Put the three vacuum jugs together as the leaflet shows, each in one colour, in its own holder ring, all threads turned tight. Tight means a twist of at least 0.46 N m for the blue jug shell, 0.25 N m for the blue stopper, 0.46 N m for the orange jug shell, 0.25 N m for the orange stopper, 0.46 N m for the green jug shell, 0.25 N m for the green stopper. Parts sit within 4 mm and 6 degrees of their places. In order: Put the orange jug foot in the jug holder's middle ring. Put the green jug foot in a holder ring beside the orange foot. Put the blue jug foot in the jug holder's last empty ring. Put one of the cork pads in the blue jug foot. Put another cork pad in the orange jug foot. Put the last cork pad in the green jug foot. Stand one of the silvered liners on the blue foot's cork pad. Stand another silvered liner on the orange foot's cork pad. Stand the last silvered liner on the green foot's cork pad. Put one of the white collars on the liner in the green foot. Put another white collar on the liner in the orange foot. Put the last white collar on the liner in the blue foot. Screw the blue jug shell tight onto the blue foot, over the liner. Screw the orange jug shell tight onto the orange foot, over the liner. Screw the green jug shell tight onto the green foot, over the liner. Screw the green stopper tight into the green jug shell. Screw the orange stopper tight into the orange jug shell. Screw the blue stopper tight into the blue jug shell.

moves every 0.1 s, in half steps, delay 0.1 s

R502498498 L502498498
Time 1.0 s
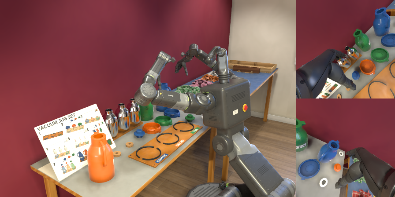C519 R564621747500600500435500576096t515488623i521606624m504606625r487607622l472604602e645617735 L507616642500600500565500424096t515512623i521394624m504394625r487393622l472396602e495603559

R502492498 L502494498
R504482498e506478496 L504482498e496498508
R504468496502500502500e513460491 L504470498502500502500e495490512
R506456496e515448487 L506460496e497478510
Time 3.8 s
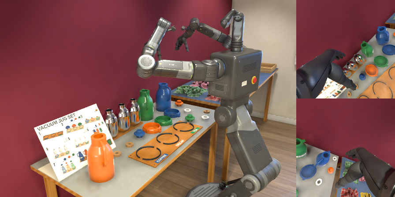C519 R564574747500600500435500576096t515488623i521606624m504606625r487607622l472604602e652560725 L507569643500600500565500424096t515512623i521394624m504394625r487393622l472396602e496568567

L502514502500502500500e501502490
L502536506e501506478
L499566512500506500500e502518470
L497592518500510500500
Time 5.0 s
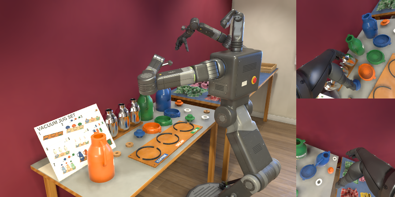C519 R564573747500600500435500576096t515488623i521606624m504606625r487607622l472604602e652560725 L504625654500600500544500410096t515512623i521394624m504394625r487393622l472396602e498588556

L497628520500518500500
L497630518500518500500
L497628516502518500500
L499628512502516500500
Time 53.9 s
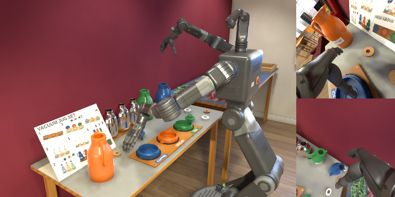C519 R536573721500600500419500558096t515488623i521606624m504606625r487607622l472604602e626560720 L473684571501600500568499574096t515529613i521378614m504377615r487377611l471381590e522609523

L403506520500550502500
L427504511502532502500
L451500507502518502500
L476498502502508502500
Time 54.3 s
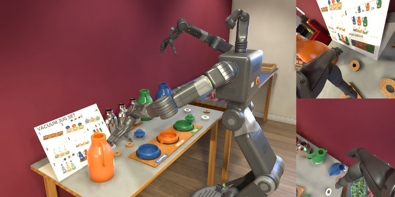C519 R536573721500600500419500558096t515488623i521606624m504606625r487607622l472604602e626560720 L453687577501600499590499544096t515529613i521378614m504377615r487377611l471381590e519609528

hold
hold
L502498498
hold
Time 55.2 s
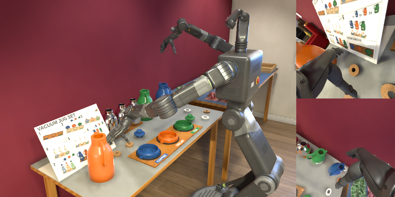C519 R536573721500600500419500558096t515488623i521606624m504606625r487607622l472604602e626560720 L449687577500600500591500541096t515525616i522382617m505381617r487391616l472387596e519609530

Lt501492504i501507503r505538453l506554456
Lt500496501r502507474l505523461
Lt499498501r500501491l501502482
Lr500501496l501500494
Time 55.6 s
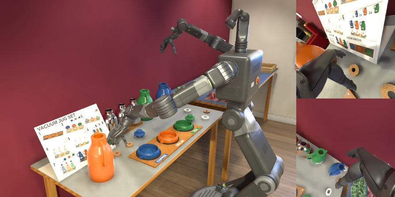C519 R536573721500600500419500558096t515488623i521606624m504606625r487607622l472604602e626560720 L449687577500600500591500541096t516513623i524394624m507393625r490459570l478461566e519609530

Lr500500498l501500498
Lr500500499l501500498
hold
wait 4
L502508500t500494501i500505501m500502500
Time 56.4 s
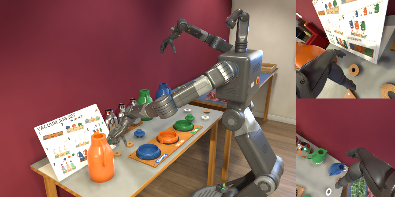C519 R536573721500600500419500558096t515488623i521606624m504606625r487607622l472604602e626560720 L449687577500600500591500541096t515512623i524394624m507394625r490459566l479461560e519609530

L502520500t500489501i500512501m500508500
L502530502t500485501i500516501m500512500
L502536502t500488500i500513500m500512500
L502536502500500502500t500495500m500512500
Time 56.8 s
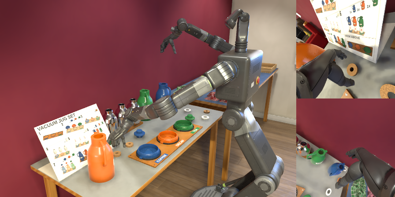C519 R536573721500600500419500558096t515488623i521606624m504606625r487607622l472604602e626560720 L449692577500600500591500541078t515499624i524408625m507403625r490459566l479461560e519611531

L502532502t500497500m500505500
L502524500t500498500m499500500
L502518498t500498500m500502500
L502508498
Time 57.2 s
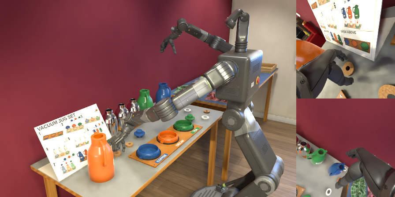C519 R536573721500600500419500558096t515488623i521606624m504606625r487607622l472604602e626560720 L449698577500600500591500541068t515494624i524413625m506410625r490459566l479461560e520615534

hold
hold
Lt500497500i500504500m500503500
Lt500495500i500506501m500505500
Lt500495500i500506500m500505500
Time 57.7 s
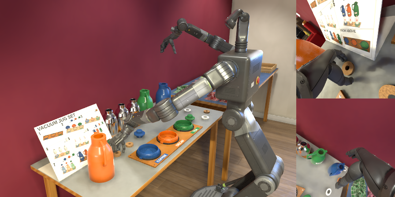C519 R536573721500600500419500558096t515488623i521606624m504606625r487607622l472604602e626560720 L449699577500600500591500541065t515493624i524414625m506413625r490459566l479461560e520615535

Lt500495500i500505500m500505500
Lt500496500i500505500m500505500
Lt500496500i500505500m500505500
Lt500496500i500505500m500505500
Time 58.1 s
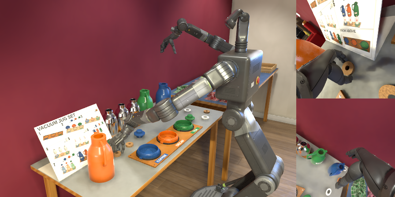C519 R536573721500600500419500558096t515488623i521606624m504606625r487607622l472604602e626560720 L449699577500600500591500541052t515487624i524421625m506420625r490459566l479461560e520615535

Lt500496500i500505500m500505500
Lt500501500i500500501m500505500
Li500499500m500502500
Lt500495500i500502500r500500499l500500499
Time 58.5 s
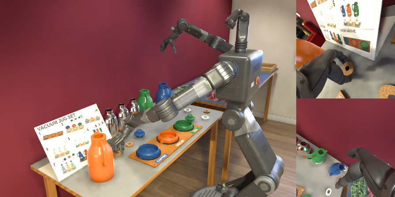C519 R536573721500600500419500558096t515488623i521606624m504606625r487607622l472604602e626560720 L449699577500600500591500541046t515486624i524425626m506425625r490459566l479461560e520615535

Lt501491499i500504499m500502499r500500497l500500497
Ll501500497
Lt501492499i499505499m500504499r500500497
Lr500500497l501500497
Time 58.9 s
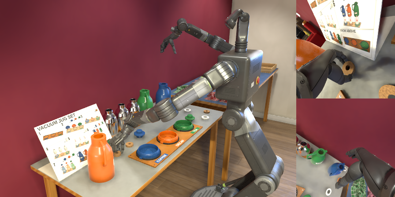C519 R536573721500600500419500558096t515488623i521606624m504606625r487607622l472604602e626560720 L449699577500600500591500541043t515484624i524425625m506426625r490460564l479461558e520615535

Lm500504499
Lt500493499r500500497l500500498
Lr500500497l500499498
hold
hold
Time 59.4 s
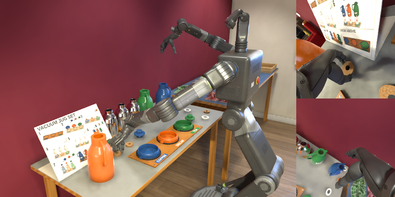C519 R536573721500600500419500558096t515488623i521606624m504606625r487607622l472604602e626560720 L449699577500600500591500541043t515484624i524425625m506427625r490460560l479461554e520615535

Lr500499499l500499499
hold
L502498498
Lr499499499l500499499
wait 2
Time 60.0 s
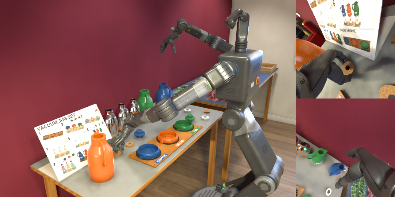C519 R536573721500600500419500558096t515488623i521606624m504606625r487607622l472604602e626560720 L449699577500600500591500541043t515484624i524425625m506427625r490459558l478459553e520615535

L502482500
L506466500
L522448499500502500500e496470468
L544440499500506500500
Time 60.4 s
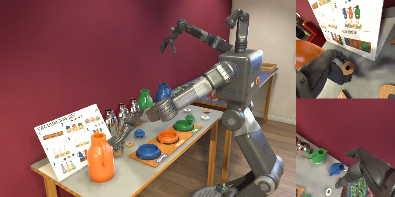C519 R536573721500600500419500558096t515488623i521606624m504606625r487607622l472604602e626560720 L449696577499600500591500541043t515484624i524425625m506427625r490458557l478459552e520614533

L572440499500510500500
L596448498500514500500
L608454497500518500500
L614460497500520498500
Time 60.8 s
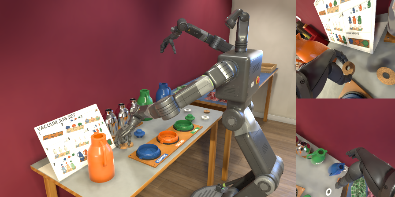C519 R536573721500600500419500558096t515488623i521606624m504606625r487607622l472604602e626560720 L462685577499600500594501535043t515484624i524425625m506427625r490458557l478459552e522607521

L616470497498518498500
L614482499498518498500e516480463
L598508500500514498500e511492477
L578532499500512498500
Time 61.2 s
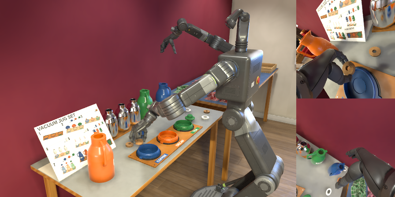C519 R536573721500600500419500558096t515488623i521606624m504606625r487607622l472604602e626560720 L485679576499600500597501523043t515484624i524425625m506427625r490458557l478459552e526602510

L548540499500508498500
L522534499
L506520500
hold
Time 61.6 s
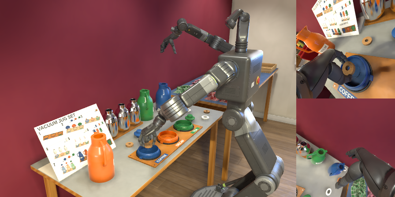C519 R536573721500600500419500558096t515488623i521606624m504606625r487607622l472604602e626560720 L496686576500600500599500517043t515484624i524425625m506427625r490458557l478459552e528604509

L502498500
hold
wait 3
L502510498
L500524498
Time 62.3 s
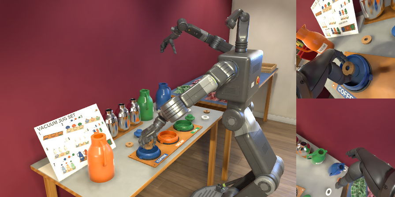C519 R536573721500600500419500558096t515488623i521606624m504606625r487607622l472604602e626560720 L496687576500600500599500517043t515484624i524425625m506427625r490458557l478459552e528605509

L502532498
L502530500
L502524498
L502518500
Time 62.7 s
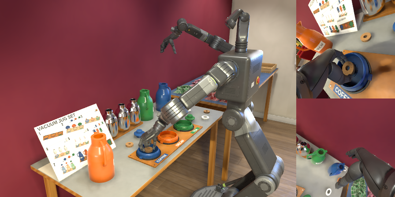C519 R536573721500600500419500558096t515488623i521606624m504606625r487607622l472604602e626560720 L496693576500600500599500517043t515484624i524425625m506427625r490458557l478459552e528607511

L502508500
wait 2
Lt500496500i500502500m500501500
Lt500501500i500501500m500501500
Li500499500m500499500
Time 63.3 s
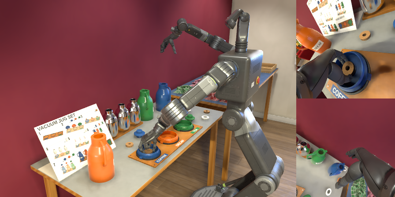C519 R536573721500600500419500558096t515488623i521606624m504606625r487607622l472604602e626560720 L496696576500600500599500517043t515484624i524425625m506427625r490458557l478459552e528609512

Lt500501500i500498500m500498500
Lt500501500i500497500m500497500
Lt500503500i500497500m500496500
Lt500504500i500495500m500492500r500501502l500501502
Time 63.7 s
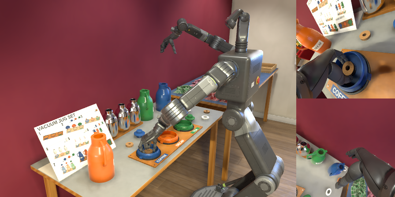C519 R536573721500600500419500558096t515488623i521606624m504606625r487607622l472604602e626560720 L496696576500600500599500517048t514487624i524423625m506425625r490458557l478459552e528609512

Lt500502500m500492500r500501504l501503503
Lt501500500l501502504
Lm500496501
Lr500500502
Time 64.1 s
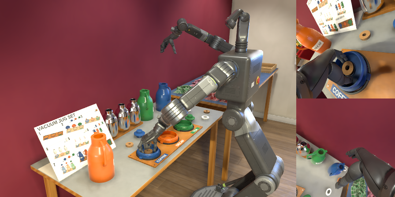C519 R536573721500600500419500558096t515488623i521606624m504606625r487607622l472604602e626560720 L496696576500600500599500517055t515489624i524419625m506419625r490459561l479461556e528609512

Lr500500502l500500502
hold
Lm500497500r500500502l500500502
Lr500500502
L500496500r500500502l501500502
L500482500r500500502
L498466500500502500500
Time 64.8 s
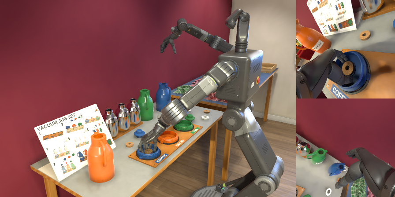C519 R536573721500600500419500558096t515488623i521606624m504606625r487607622l472604602e626560720 L496695576500600500599500517055t515489624i524419625m506418625r490459565l479461559e528609512

L491448509500508500500
L478438525500518500500m500501500
L453448549500538500500m500502500e484472507
L429470572500556500500
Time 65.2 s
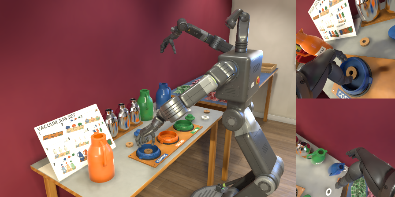C519 R536573721500600500419500558096t515488623i521606624m504606625r487607622l472604602e626560720 L492685579500600500600500508056t515489624i524419625m506416625r490459566l479461560e527605510

L419488583500570500500
L417498585500574500500
L425502577502564500500
L434506568502552500500
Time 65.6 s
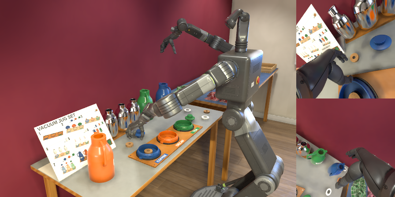C519 R536573721500600500419500558096t515488623i521606624m504606625r487607622l472604602e626560720 L475683596500600499592499461055t515489624i524419625m506418625r490459566l479461560e523603516

L455512545502534502500e479502547
L472516528502520502500
L489510511
L500502504
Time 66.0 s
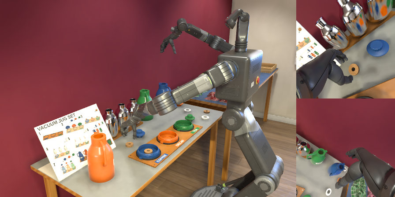C519 R536573721500600500419500558096t515488623i521606624m504606625r487607622l472604602e626560720 L467686604500600500581500442055t515488624i524419625m506418625r490459566l479461560e518603526

hold
hold
hold
L502510502t500503500i500497500m500498500
